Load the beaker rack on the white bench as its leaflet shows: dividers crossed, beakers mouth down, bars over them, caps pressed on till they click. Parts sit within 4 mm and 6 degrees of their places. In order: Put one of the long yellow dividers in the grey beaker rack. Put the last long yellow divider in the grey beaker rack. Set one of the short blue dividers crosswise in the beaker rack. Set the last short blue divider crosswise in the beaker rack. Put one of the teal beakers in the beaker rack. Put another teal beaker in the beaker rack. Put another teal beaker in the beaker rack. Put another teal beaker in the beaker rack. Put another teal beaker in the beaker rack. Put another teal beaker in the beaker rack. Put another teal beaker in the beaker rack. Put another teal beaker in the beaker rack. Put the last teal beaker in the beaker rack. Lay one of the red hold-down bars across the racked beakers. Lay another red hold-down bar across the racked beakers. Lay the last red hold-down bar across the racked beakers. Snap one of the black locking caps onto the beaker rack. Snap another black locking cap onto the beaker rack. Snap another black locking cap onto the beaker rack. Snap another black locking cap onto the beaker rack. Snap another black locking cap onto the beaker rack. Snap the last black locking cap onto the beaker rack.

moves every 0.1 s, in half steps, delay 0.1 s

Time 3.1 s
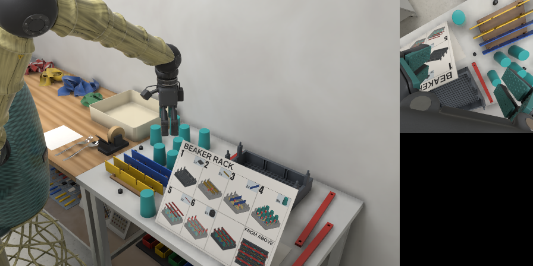C530 R481649521500600499486501599112e422535431

hold
R500496500
R500486500e500486500
R500472500e500470500
R500458502e500460500
R498450502e496456499
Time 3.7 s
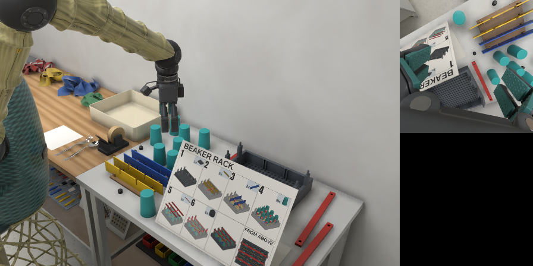C530 R481643521500600500486501599112e422530431

R500448500e496456499
R500454500e498458500
R500460502e500460500
R500462502e500460500
R500460500e500460500
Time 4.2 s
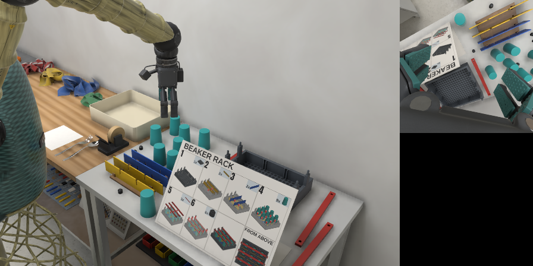C530 R481630521500600500486501599112e421518431

R500460500e500460500
R500462500e502460500
R500460502e502460500
R500458502e500460500
R500460500e500460500
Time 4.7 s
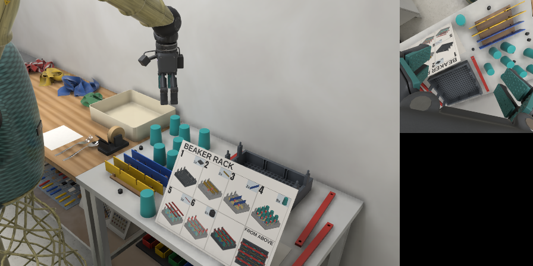C530 R481619521500600499486501599112e421507431

R498466500e504460501
R498478500e505466503
R500490502
hold
hold
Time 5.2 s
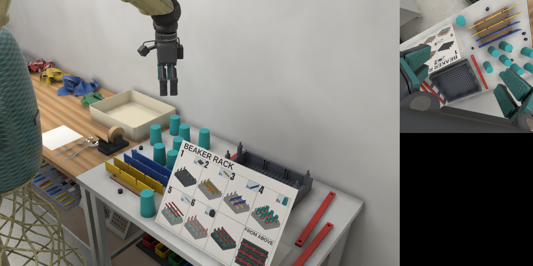C530 R481614521500600499486501599112e422501432

hold
hold
R500500500 B500500501
B500500508
B499500521
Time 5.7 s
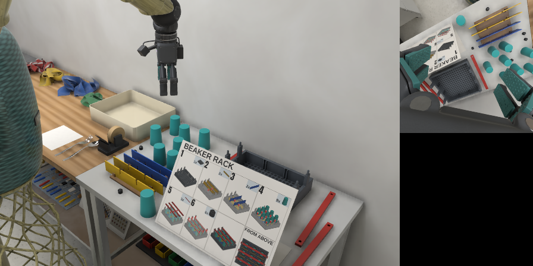C530 R481614522500600500485500599112e423501432

R499500504 B498500536
B497500549
R498498506 B497500559
R499498504 B497500566
B496500571
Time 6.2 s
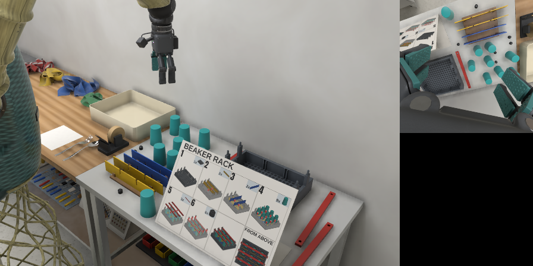C530 R473614551500600500466500594112e433500452

R499500502 B496500572
B496500569
B497500563
B497500553
B498500541
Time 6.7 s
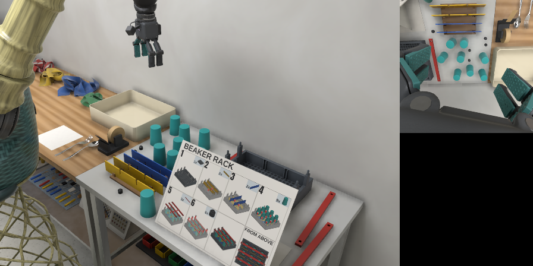C530 R456614585500600499445501583112e441500479

R501498496 B499500527
B499500512
R503500497
hold
hold
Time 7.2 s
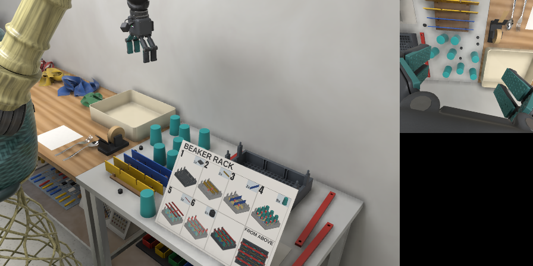C530 R452614590500600500440501580112e442500484

hold
hold
hold
hold
R500504494500494500460
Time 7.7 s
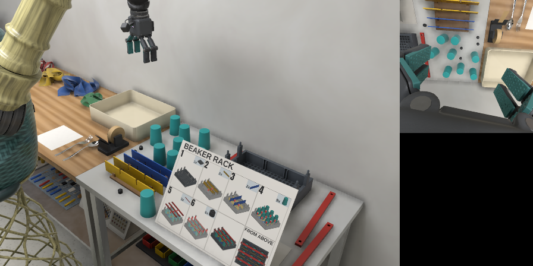C530 R452614590500600500441501580112e442501484

R500508487500486500460
R501514477500478500460
R502518470500472500460
R502522467500468500460
R503524466500464500466e534522466
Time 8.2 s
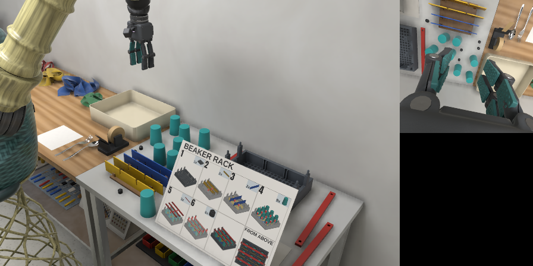C530 R453618584500600500424500566032e447503478

R503524466500464500500e536524465
R502526464500464500500e531524466
R502526464500464500500e529524467
R502528464500466500500e529524469
R503528466498466499500e529524469
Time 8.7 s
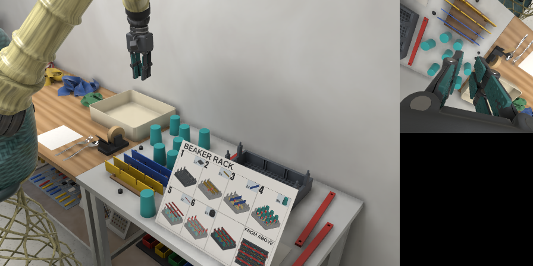C530 R453626574500600500407500536022e456510468

R503530466498464499500
R500530466500464500500
R502530464500466500500
R502532464500466500500
R502534467500466500500
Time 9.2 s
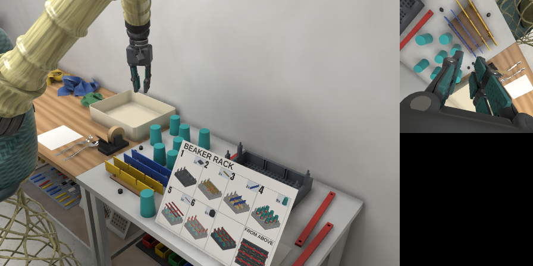C530 R454634564501600500400501503022e463517459

R502536467500464500500e528534471
R503538466498464499500e528536471
R502540464498466499500
R502542464500466500500
R503544466500464500500
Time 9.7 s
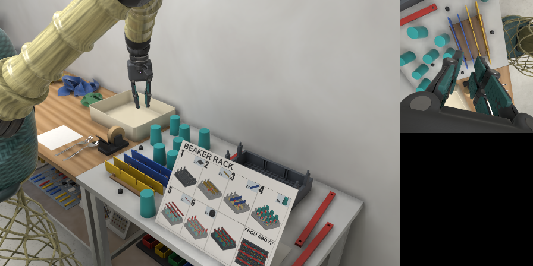C530 R455645554501600500405500470022e470526452

R503546466500464500500
R502552464500464500500e525538480
R502556464498464499500e527540481
R502564464498466499500
R502572467500466500500
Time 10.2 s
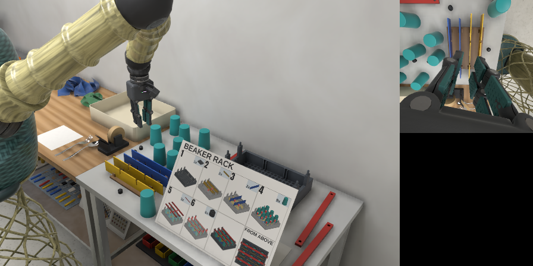C530 R456660544501600500420500440022e477536446

R502582470500468500500e530546505
R502586476500474500500e532546512
R502576483500484500500e526536519
R499558492500492500500e520528523
R498536496e514518517
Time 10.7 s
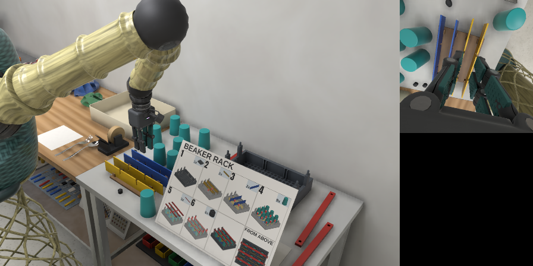C530 R456681538500600499435499424022e485547450

R497522500501498498500e508510512
Re503504505
R500502500
hold
hold
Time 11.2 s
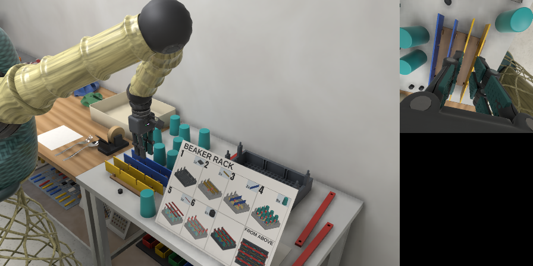C530 R456684538501600500435500424022e486548452

hold
hold
R499500502
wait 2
R483510504
R465526504
R447546507e516520561
R440562509500498500500e523536578
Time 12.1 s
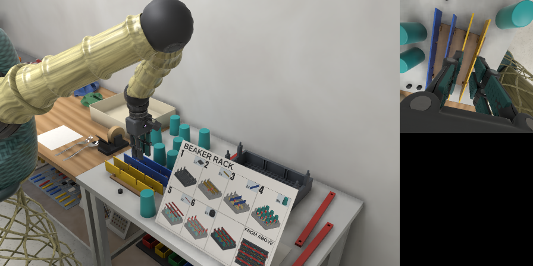C530 R451688539501600500435500424022e488550460

R443574509e528552582
R451578505500498500500e529562577
R469570502e524560555
R487556502e518550531
R497542500e513540516
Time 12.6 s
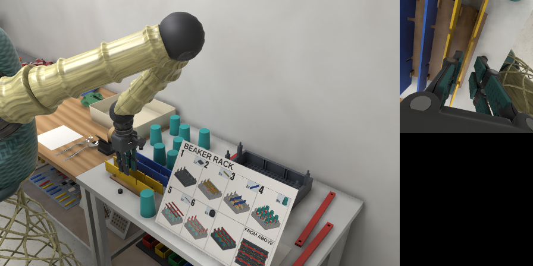C530 R439708541501600499436500423022e494565478

R498530499
R500520500
R499512502
R499506502
hold
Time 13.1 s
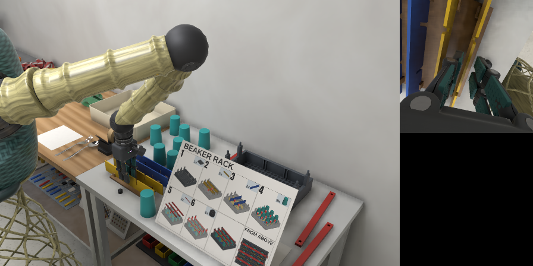C530 R439714541501600499436500423022e496570480

hold
R500498500500500500478
hold
hold
hold
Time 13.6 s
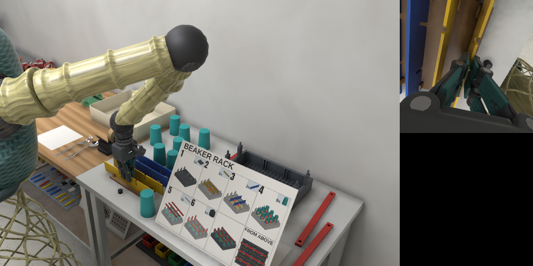C530 R439714541501600500436500423003e496570480

hold
hold
hold
R500480500
R500458500
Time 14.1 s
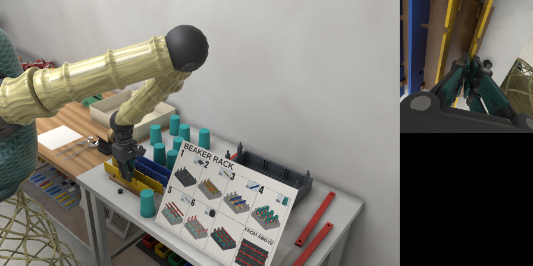C530 R439713541501600500436500423003e495568479

R503444503e484452476
R513438509e482448469
R539442523e481448470
R564448533e481456470
R582454539e485468469
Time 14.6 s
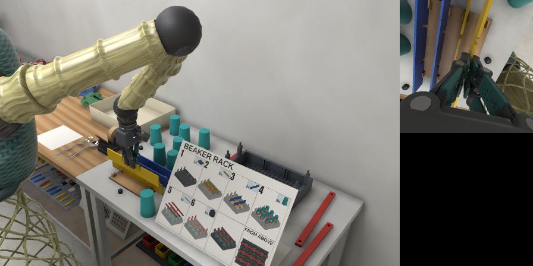C530 R447698545501600500436500423003e490555471

R591460538e492482469
R598466536e496492470
R600470533e499500473
R602472529e501506474
R605474525e503508479
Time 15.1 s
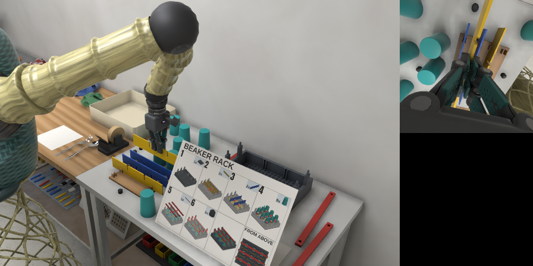C530 R474688554500600499436500423003e489553463

R605476522e504510483
R605476519e505512488
R607478513e506516487
R607480507e506518490
R607484505e508520494
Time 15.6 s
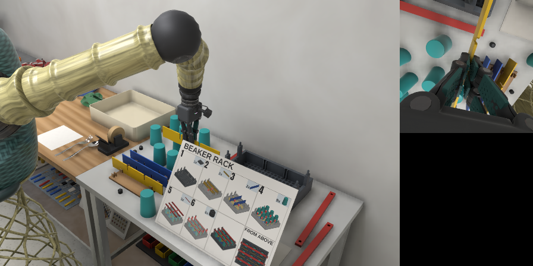C530 R503682559500600499436499423003e491558459

R608484503e508520497
R609486499e508520499
R609488493e510524501
R607490489
R607490486
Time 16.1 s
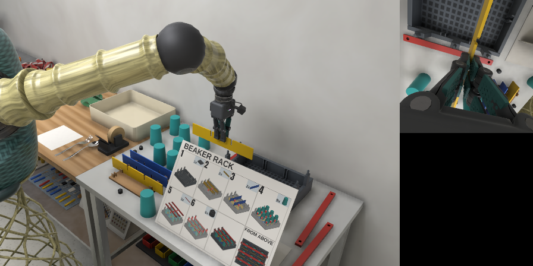C530 R533679558500600499436499423003e494564459

R605494482
R606498478e512532508
R603504472e512536508
R597508470e512536510
R579512473
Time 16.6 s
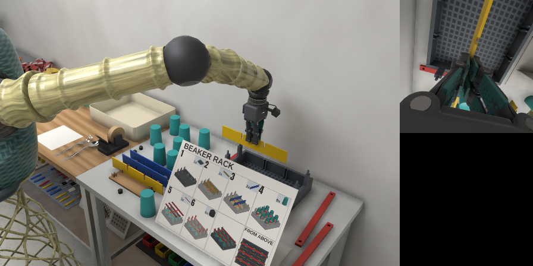C530 R562679551500600499436499423003e497573462

R558518479
R532520488
R512516495
R504508498
R500502500
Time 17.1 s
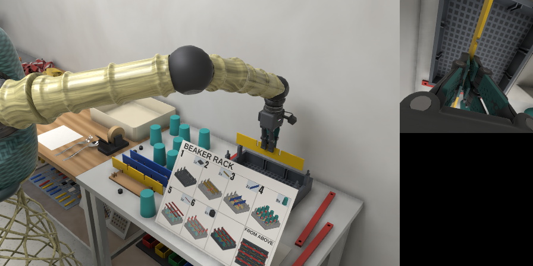C530 R571683547501600499436500423003e498578464

hold
hold
R496518499500500503500
R494538498502500504500
R498554499503500505500
R501556498503500505500e509542505
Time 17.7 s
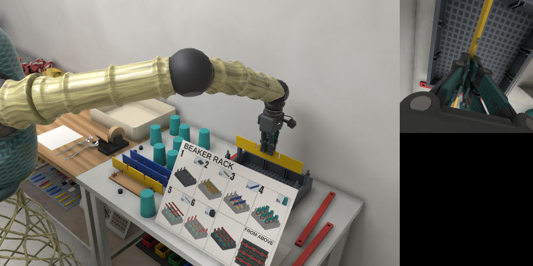C530 R570689547498600500436499423003e499582465

R500554500503500503500
R499544502
R496528502502500501500
R496518499
R501512498
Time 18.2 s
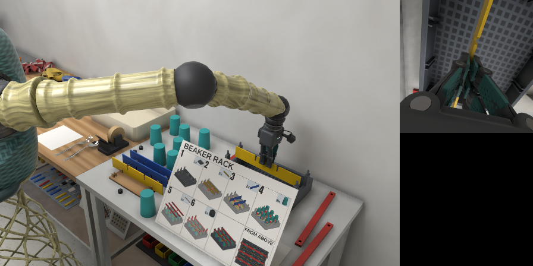C530 R570701547495600502436498423003e501589466

R504512495
R503514497
R500518500
R497526503497500495500
R496532505495500493500
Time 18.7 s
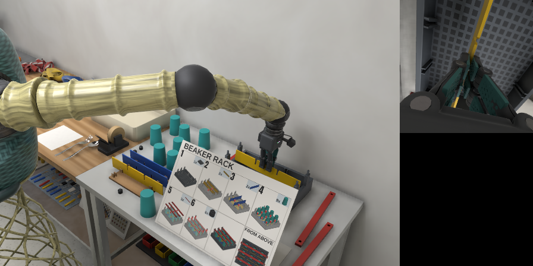C530 R571706547496600501436499423003e501591468

R496532505497500495500
R496532502e505520510
R497526500498500499500e503520505
R498518499
R499508502
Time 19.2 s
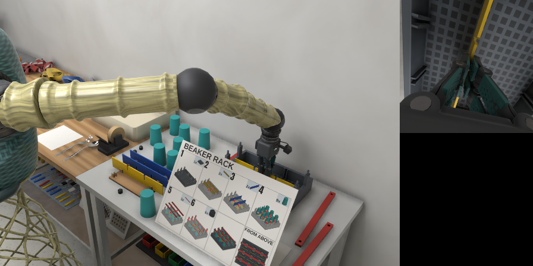C530 R570714547499600499436498423003e501595471

hold
hold
hold
R500498500500500500516
hold
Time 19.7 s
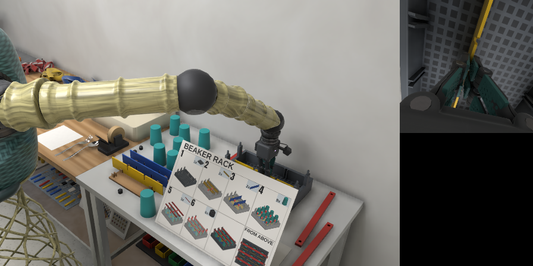C530 R570715547500600499436499423003e502595471

hold
hold
hold
hold
R497478500
R494456500
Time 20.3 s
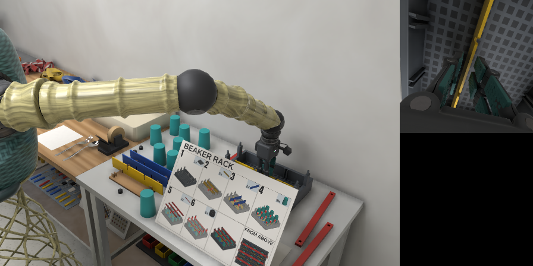C530 R570715547499600498436498423022e501594470

R482442500
R460442500
R435444502e489446461
R412450501e485444453
R398458499e484446454
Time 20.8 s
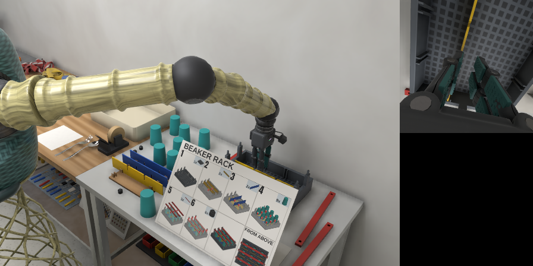C530 R560700547500600499436499423022e499580461

R392462500e483448459
R391468501e482450466
R391474501499502502500e484458473
R391476501e484462476
R391478501e484464479
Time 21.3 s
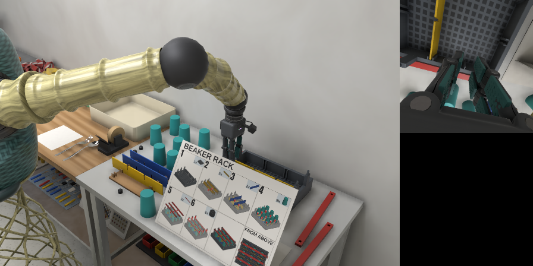C530 R531691547501600499436500423022e494567452

R389478500e485466484
R388482501e485466487
R388484501e487468494
R388484501e487470500
R388486501e488468505
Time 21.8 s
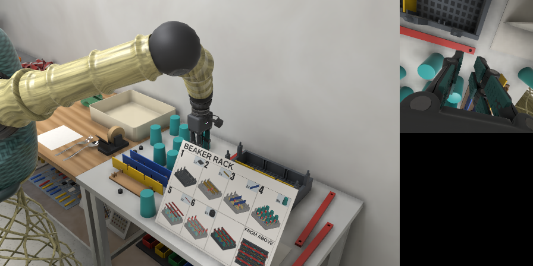C530 R501686546501600499436500424022e490557449

R389490500e489472509
R389490500e490474515
R394494501500502500500e492476522
R411496503
R431500501500500503500
